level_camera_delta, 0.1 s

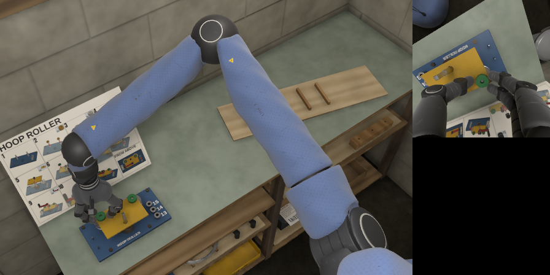R -343 1324 744, 0 100 0, -100 0 -8, 28, tips 0 -27 176, 15 24 178, -15 24 178. Base. Camera 1407, -1 79 62, 100 2 0

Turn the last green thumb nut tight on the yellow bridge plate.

R500500502501450499502t500500501i500502500m500502500 B500500500
